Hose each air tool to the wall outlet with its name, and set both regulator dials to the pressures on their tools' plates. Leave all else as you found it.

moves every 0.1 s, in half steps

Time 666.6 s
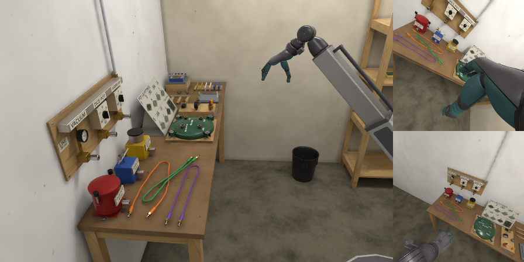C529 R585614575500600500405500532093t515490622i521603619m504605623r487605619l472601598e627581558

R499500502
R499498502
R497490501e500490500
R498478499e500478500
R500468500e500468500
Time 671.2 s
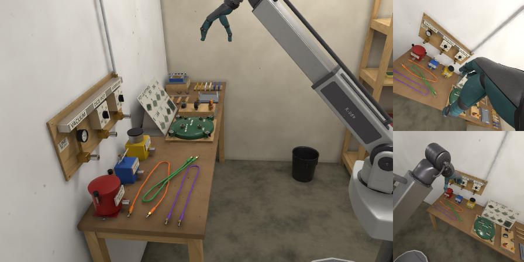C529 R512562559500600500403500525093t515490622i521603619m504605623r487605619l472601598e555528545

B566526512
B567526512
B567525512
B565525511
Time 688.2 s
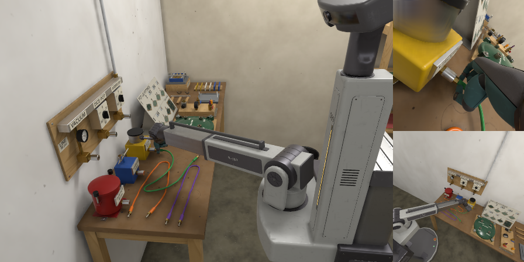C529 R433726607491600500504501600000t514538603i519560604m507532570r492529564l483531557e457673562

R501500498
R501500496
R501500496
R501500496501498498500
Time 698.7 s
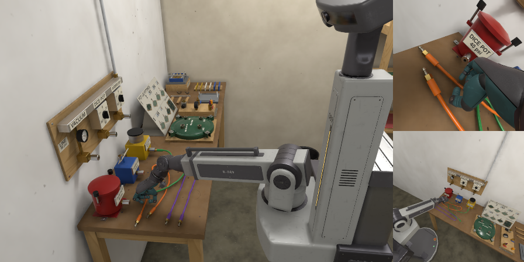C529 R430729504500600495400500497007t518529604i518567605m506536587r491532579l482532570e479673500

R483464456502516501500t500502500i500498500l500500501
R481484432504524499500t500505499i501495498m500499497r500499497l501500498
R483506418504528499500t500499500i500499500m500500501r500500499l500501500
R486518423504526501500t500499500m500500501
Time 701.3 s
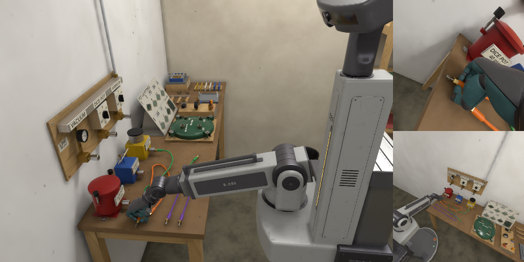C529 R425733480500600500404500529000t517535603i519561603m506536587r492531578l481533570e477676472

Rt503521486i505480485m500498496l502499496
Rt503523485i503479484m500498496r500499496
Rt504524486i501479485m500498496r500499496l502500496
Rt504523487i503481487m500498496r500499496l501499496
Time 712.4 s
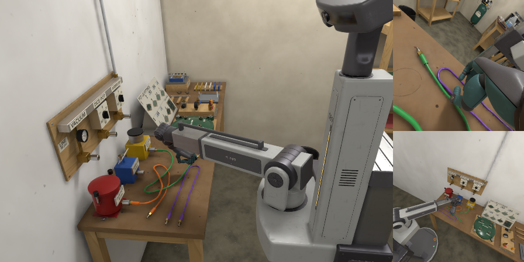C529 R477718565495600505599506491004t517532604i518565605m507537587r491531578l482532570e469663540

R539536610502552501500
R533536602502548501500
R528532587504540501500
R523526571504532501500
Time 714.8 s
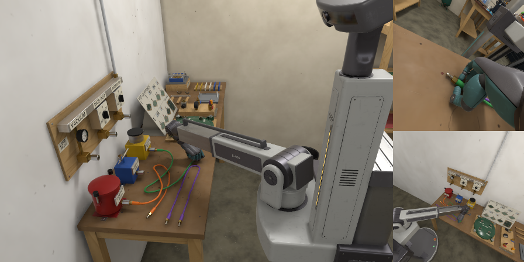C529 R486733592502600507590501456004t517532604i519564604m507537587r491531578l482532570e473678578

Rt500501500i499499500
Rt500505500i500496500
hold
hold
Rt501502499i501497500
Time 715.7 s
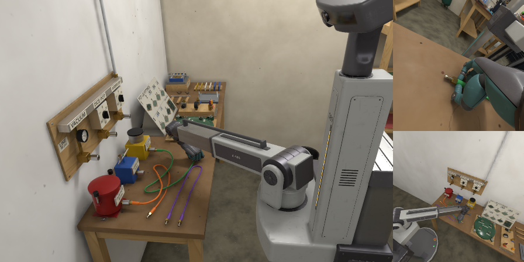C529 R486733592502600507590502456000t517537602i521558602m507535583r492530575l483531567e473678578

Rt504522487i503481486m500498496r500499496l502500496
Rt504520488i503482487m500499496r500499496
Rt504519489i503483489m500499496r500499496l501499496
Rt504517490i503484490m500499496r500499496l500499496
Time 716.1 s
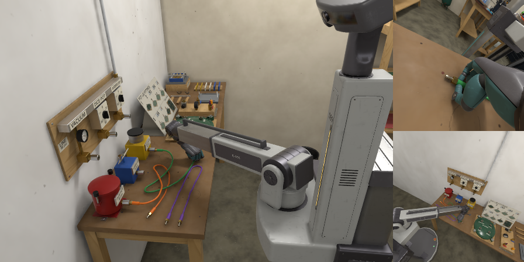C529 R486733592502600507590502456000t516537603i519559603m507533579r492529572l484531562e473678578

Rt504515491i503486491m500499496r500499496
Rt504514492i503487492m500499496r500499496l500500498
R498500499t503513493i502488493m500499496r500499496l500501498
R498490499503500503500t503512494m500500496r500500496
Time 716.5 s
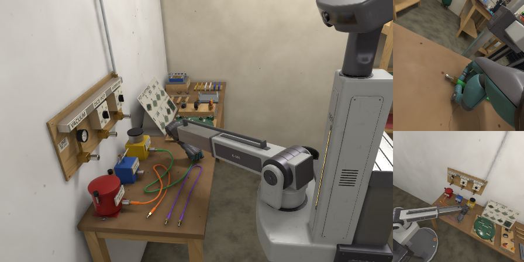C529 R486733592502600507590502456000t517537603i519559603m507532574r492528567l483530558e473678578

R499476497505498504500t503512493i502489493
R499466496504496501500t503511493m500501498r500500497
R498462493502494501500t503511494i500489494m500501498r500501497l501500500
R498450487504486501500t503510494i501490494
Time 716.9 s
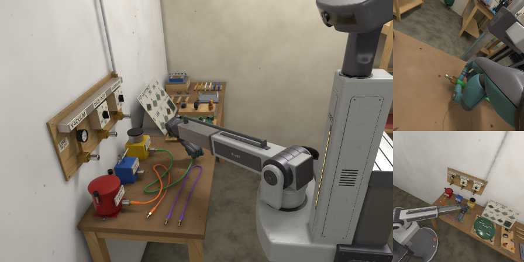C529 R486726591499600510591505459000t518537604i521559603m507532570r492528565l483531557e474672575

R497434478506478502500t502510494m500500499
R498414468506470500500
R496400461505464497500t502509495i499490494
R492398455505462497500
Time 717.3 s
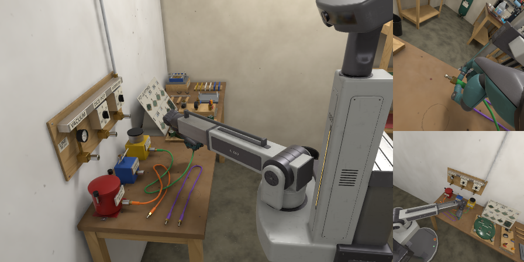C529 R485709585497599513598506479000t518537604i521559604m507533570r492529564l483531556e476657562

R484402446506460496500
R474414432506458496500
R466428419504458495500
R458442410504458495500
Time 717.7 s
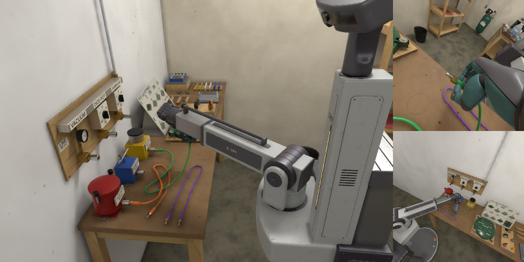C529 R480690571495599516599504510000t519536604i519559603m507532570r492529564l483531556e474642540

R454452404502460494500
R452458404502460494500
R453460406502462494500
R452460404501462496500t501511494
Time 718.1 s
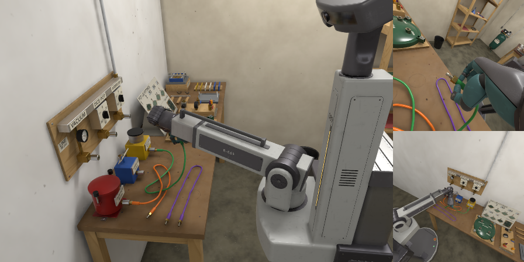C529 R470680551494598516592499539000t519536604i519559603m507532570r492529564l483531556e470635516

R452460406503462497500
R450462405502460494500
R444464409500460494500
R431470416499460491500
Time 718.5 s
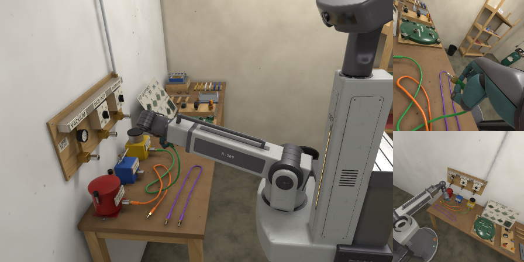C529 R459671530493598516577495564000t518536604i519559603m507532570r492529564l483531556e467629493

R420480425499458489500
R407490437499458489500
R398500447499460491500
R393504454499462491500
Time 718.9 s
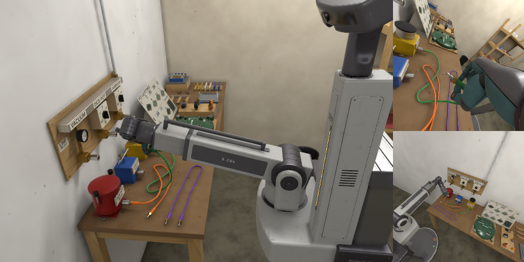C529 R443668517496599515556490582000t518536604i519559603m507532570r492529564l483531556e454627479

R394506456498462493500
R397506461499464496500
R406506466503468499500
R422506476502474501500
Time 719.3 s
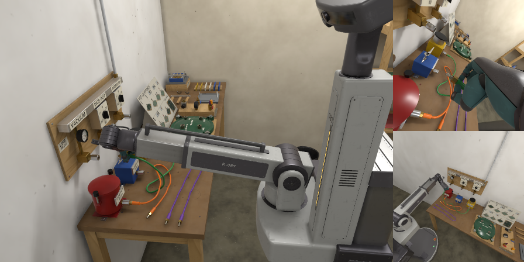C529 R421669508498599514531487594000t518536604i519559603m507532570r492529564l483531556e440628470

R433504486499480502500
R438502496499484502500
R442500504499488502500
R451500507500492500500
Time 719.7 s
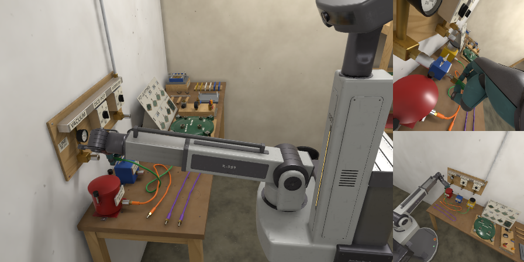C529 R405670505496599514517486598000t518536604i519559603m507532570r492529564l483531556e431628468

R461500508500494500500
R477502505
hold
R499500502
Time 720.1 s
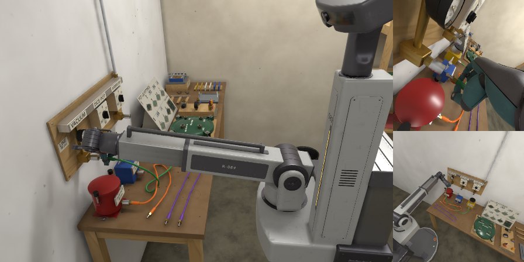C529 R400670506496599514514486598000t518536604i519559603m507532570r492529564l483531556e427628469

hold
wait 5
R501500503
hold
hold
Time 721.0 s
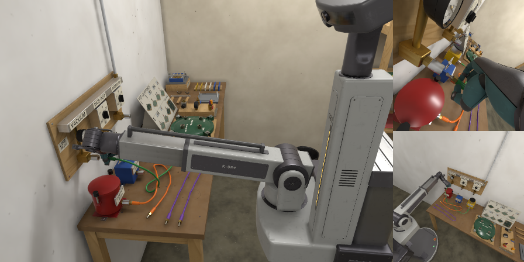C529 R400670506495599514514486598000t518536604i519559603m507532570r492529564l483531556e427628469

hold
R494500504501498498500
R492500506500496494500
R492498506498496493500
R494498506498496493500
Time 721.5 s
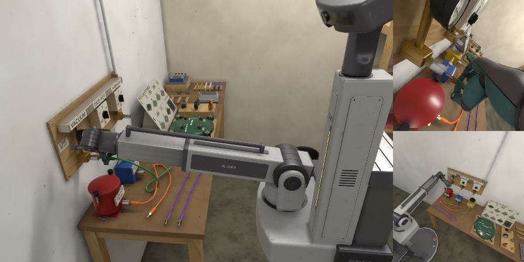C529 R399670506498599514511486598000t518536604i519559603m507532570r492529564l483531556e425628470

hold
hold
hold
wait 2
R498500499
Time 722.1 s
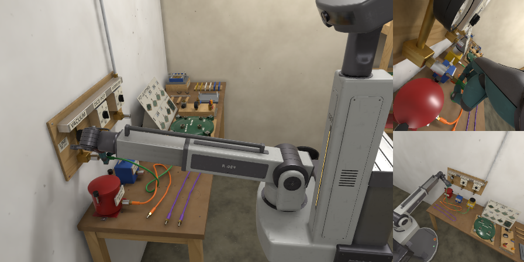C529 R399670507500599514510486599000t518536604i519559603m507532570r492529564l483531556e425628470

R496500501
R494500500
R493500502
R493500502
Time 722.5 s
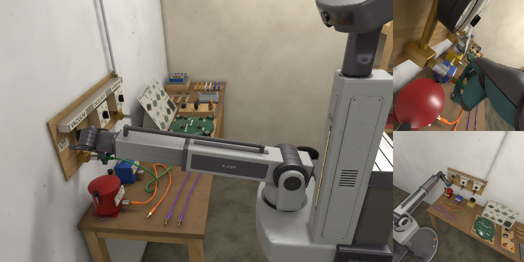C529 R398670507500599514510486599000t518536604i519559603m507532570r492529564l483531556e424628470

R495500503
hold
R497500501
hold
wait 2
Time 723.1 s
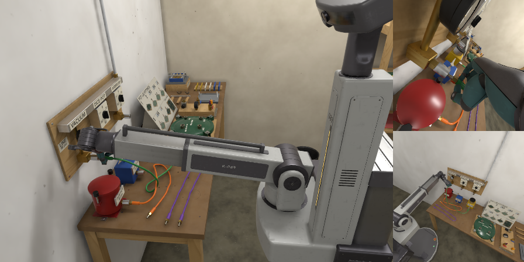C529 R397670507500599514510486599000t518536604i519559603m507532570r492529564l483531556e423628470

R497500503
R493500502t501514491i503487492m500500501
R489502501t502521485i504481486m500500502r499500499l500500502
R489502501t503525481i505478482m500500501
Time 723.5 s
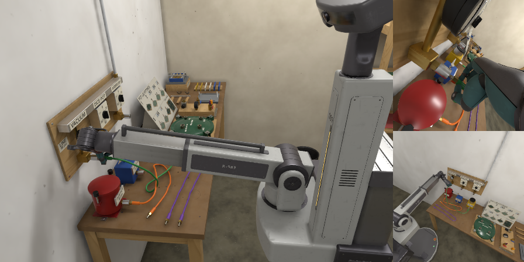C529 R396670507500599514510486599000t517537603i519559603m507532571r492529564l483531557e422628470

R487502500t504525481i506477481l500500501
R485502499
R484502499m500500499
R484500497r500500498
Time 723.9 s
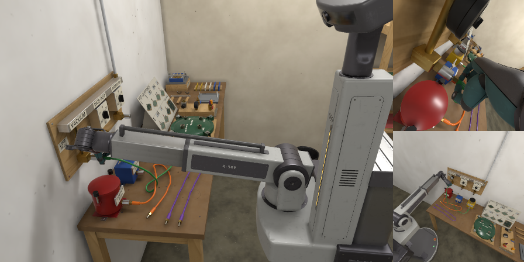C529 R394670507500599514511486599000t517537603i519559603m507532570r492529564l483531557e420628470

R484500497
R480502497
R478504497
R476502496
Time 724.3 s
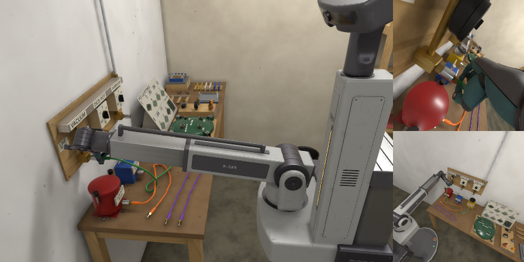C529 R393670507499599514511486598000t516538603i519560604m507532570r492529564l483531557e418628470

R476502496
R478502497
R474502496
R472502495
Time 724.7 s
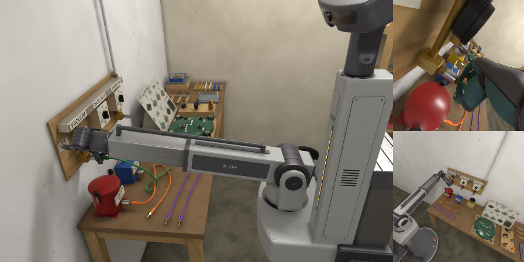C529 R392670507499599514512487598000t514539603i518560605m507532570r492529564l483531557e416628470

Ri506475478
hold
hold
R482502496
R491502497
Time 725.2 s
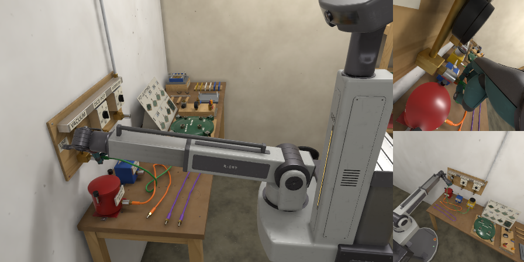C529 R392670507499599514512487598000t514539603i518560605m507532570r492529564l483531557e416628470

R496504499
R503504499
R503502499
R503502499
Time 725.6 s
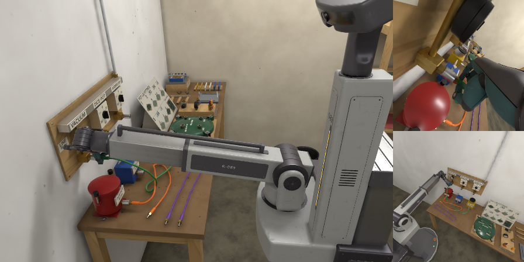C529 R393670507499599514511486599000t516538602i519560604m507532570r492529564l483531557e418628470

R503502499
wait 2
R499502497t502513492i502486491r500500499
R496502499t499500500i500501500r500500501l499500500
R496502501t500499500r499500500l500500499
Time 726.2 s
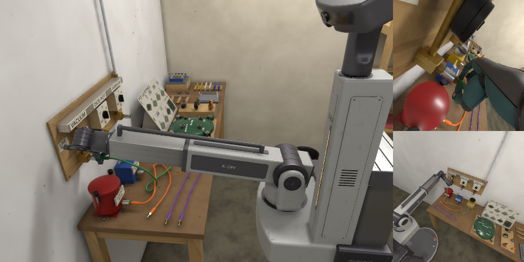C529 R393670507500599514510486599000t517538603i521561605m507532570r492528564l482531557e418627470

R494502500r500500499l501500500
Rt500499500i499499500r500500499l501500500
R499502502t501498500i500499500
R502502501t501495501i500502500
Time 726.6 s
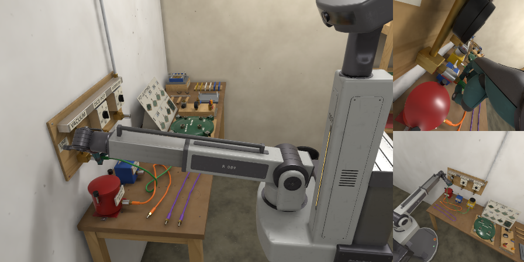C529 R392670507500599514510486599000t516536603i519563605m507532570r492528564l483531556e418628470

Rt501495501
Rt500497500i500503500
Ri500501500
R501498503m500500503r500500502l500500502
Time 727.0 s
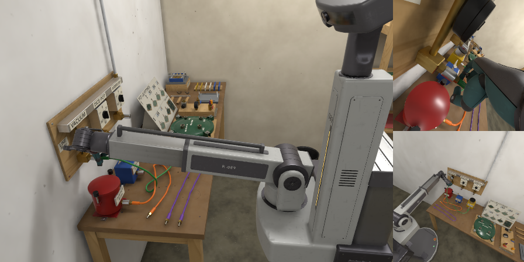C529 R392670507500599514510486599002t517532603i519566605m507532570r492528564l483531556e418628470

R513486500i499499499m500502508r500501505l500500505
R524474498500498500500t500499501i499499500m500501511r500501505l500501510
R534470492500496500500m500502511r499503507l500500506
R543472485500492500500m499502509r499502508l500501508
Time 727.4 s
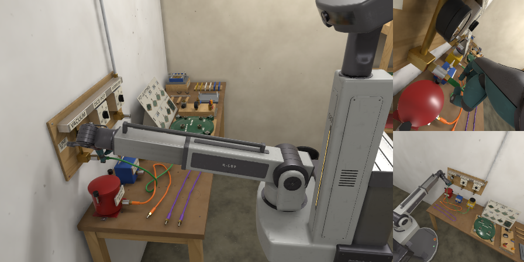C529 R398665505499599514508486599003t517531604i518565605m507534581r492530572l482531564e423624469

R553480474498488499500m499503506r499501507l500501506
R563490464496482501500t501500500m500501503l500501506
R573496451496476501500m500501502r500500502l500501502
R581502441496472499500l500501502
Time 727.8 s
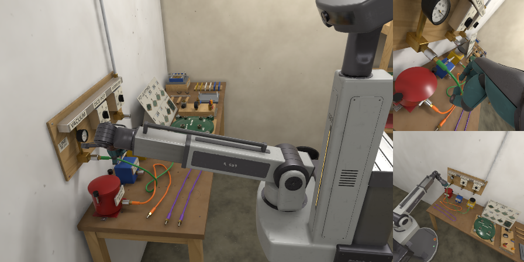C529 R413663495497599511493489599004t518531604i518565605m506536586r491531578l482532569e441622463

R582504439496472499500
R581504441494472498500
R573504445494474498500
R560504455496478499500
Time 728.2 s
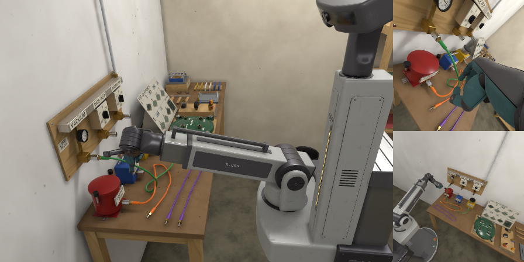C529 R428664484495600508475491596004t518531604i518565605m506536586r491531578l482532570e465623455

R545504467497484497500
R529504478497490497500
R514502490
R503500499498498499500
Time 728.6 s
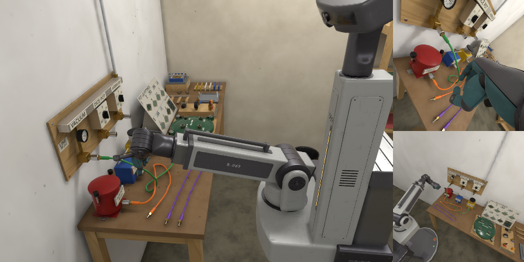C529 R435664478496600506466493594004t518531604i518565605m506536586r491531578l482532570e474623451

hold
hold
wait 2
B500498500
B500491500
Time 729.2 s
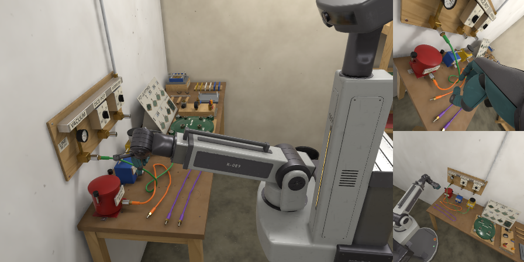C529 R435664478496600506466493594004t518531604i518565605m506536586r491531578l482532570e474623452

B499482500
B499472500
B499463500
B499454500
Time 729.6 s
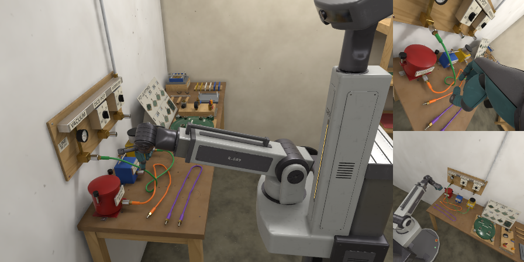C529 R437664489496600506466493594004t518531604i518565605m506536586r491531578l482532570e476623463

B498447500
B498441500
B498437500
B498434500
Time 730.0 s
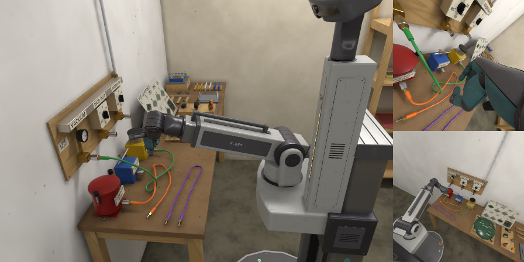C529 R442664514496600506466493594004t518531604i518565605m506536586r491531578l482532570e480623488

B498433500
B498431500
B498432500
B498435500
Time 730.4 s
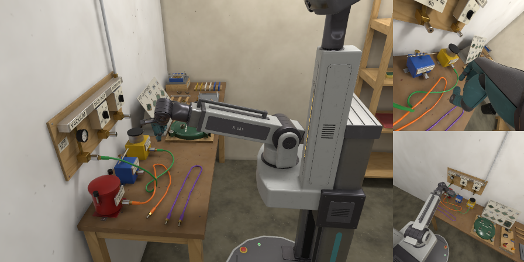C529 R447664543496600506466493594004t518531604i518565605m506536586r491531578l482532570e486623517

B498440500
B498444500
B499451500
B499458500
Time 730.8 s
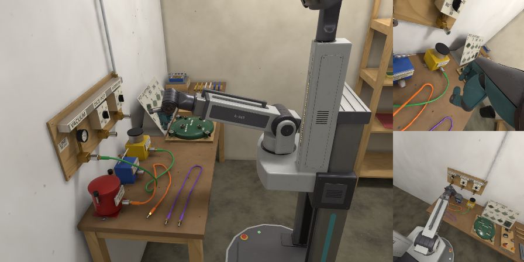C529 R451664567496600505466493594004t518531604i518565605m506536586r491531578l482532570e490623541

B499467500
B499476500
B499486500
hold
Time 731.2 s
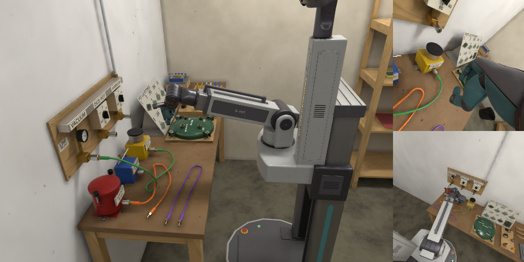C529 R453664578496600505466494594004t518531604i518565605m506536586r491531578l482532570e492623551

hold
hold
hold
hold
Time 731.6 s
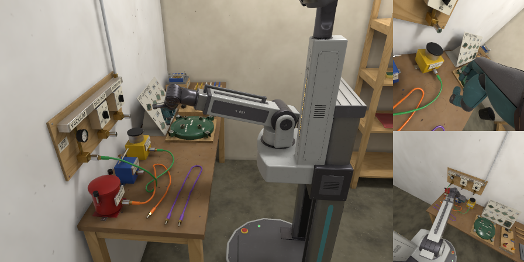C529 R453664577496600506466493594004t518531604i518565605m506536586r491531578l482532570e492623551

R499508485500496500500
R499516464500490500500
R498526438498482499500
R496534417498478499500
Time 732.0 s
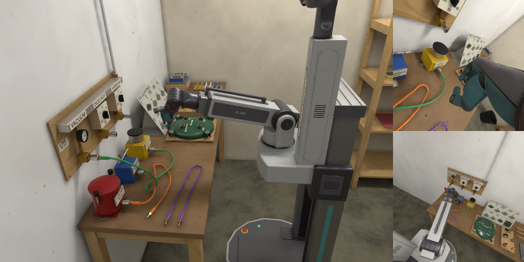C529 R453667570496600505459493591004t518531604i518565605m506536586r491531578l482532570e494625546

R492540398499474497500
R488544391497470497500
R492546386496470499500
R496548387496470499500
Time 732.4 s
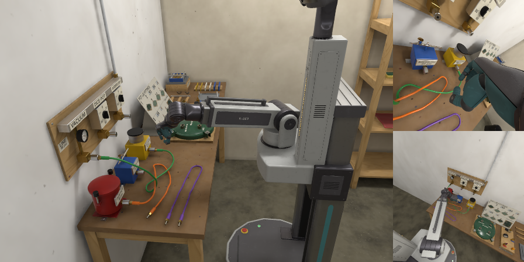C529 R452676546496600504441495581004t518531604i518565605m506536586r491531578l482532570e496633531

R502554389496468499500
R504560394497468497500
R508568401497470497500
R508574406496470499500
